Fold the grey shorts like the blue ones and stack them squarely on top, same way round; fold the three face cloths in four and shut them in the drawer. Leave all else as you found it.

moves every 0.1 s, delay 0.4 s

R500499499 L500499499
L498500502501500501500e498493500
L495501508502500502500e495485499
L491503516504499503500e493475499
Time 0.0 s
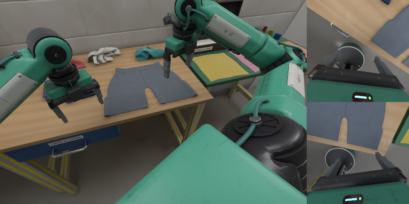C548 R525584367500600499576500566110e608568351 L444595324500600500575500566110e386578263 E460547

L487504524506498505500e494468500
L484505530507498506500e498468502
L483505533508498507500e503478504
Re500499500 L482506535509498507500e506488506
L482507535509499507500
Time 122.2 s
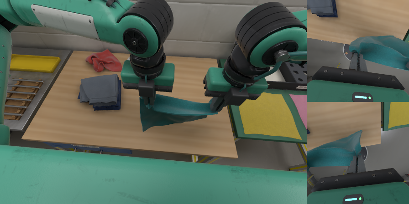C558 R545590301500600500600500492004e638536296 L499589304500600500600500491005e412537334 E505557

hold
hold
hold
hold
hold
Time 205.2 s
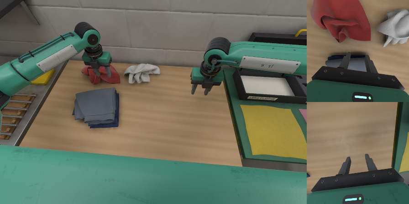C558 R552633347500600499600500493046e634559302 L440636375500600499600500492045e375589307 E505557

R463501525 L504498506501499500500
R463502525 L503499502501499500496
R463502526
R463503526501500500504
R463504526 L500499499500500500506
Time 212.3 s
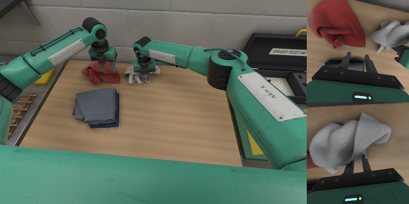C558 R491661388500600500600500507019e557579327 L445636382500600500600500493044e383588313 E505557

R499501498
R499501498500500500494
R498502498500500500494
R498502498
R498502498
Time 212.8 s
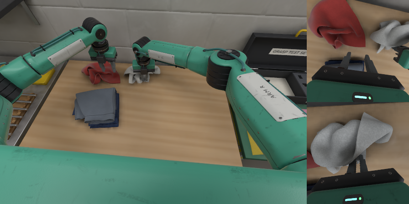C558 R491660388500600500600500507012e556579327 L445636382500600500600500493044e383588313 E505557

R498501498
R499501498499500500490
R500502498
hold
hold
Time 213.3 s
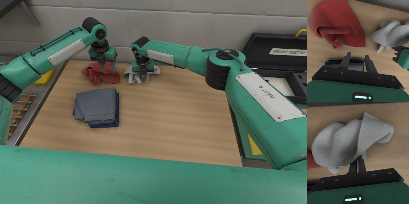C558 R490660388500600500600499507005e555579326 L445636382500600500600500493044e382588313 E505557

hold
R500501499
hold
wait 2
R501497497501501501500 L501499498
R502491496501501502500 L502499498
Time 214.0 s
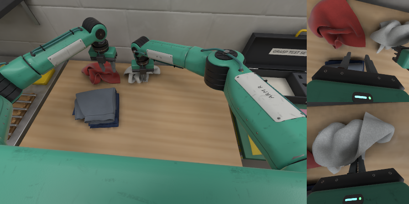C558 R490660388501600500600499507004e554579326 L445636382500600500600500493044e382588313 E505557

R504485496500502504500 L503498497
R505479495500502505500 L505498496
R507477493500503505500 L506498495501501500500
R509477492500503505500 L507499495
R511480491500503505500 L508499495
R512483491500503505500 L509499496
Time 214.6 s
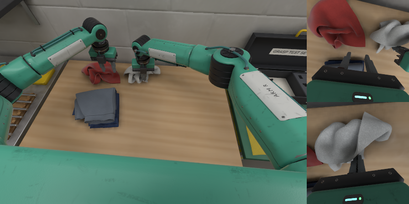C558 R490657387498600500600502505003e559577327 L445636381500600500600500493044e383589313 E505557

R514485490500502505500 L510499496
R515485489500502505500 L510499495
R517486488500502505500 L511500495
R519488487499502505500 L513500495
R522489486499502505500 L514500496
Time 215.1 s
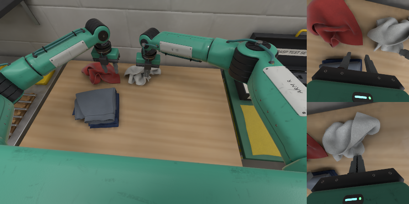C558 R495647384489599501599511500003e574572328 L449636379500600500600500492044e383589314 E505557

R523490486500502505500 L514500496
R523492487500502504500 L514501496
R522495487499502504500 L514501496
R518497489499502503500 L511500497
R513499491500501502500 L508500497
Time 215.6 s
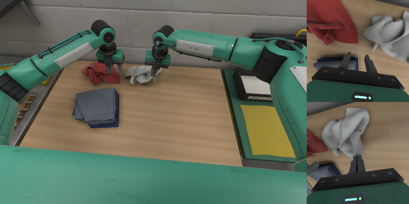C558 R504640378480598502598520496002e591570325 L454637378500600500600500492044e386591315 E505557

R507499495
hold
hold
hold
hold
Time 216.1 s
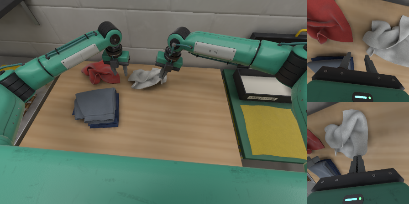C558 R513638372474597502596526493002e604570320 L460637376500600500600500492044e389592317 E505557

R500499498500500501500
L501499499500500501503
L505500498
L509501498500501500497
L513503497
L517505496500502500497
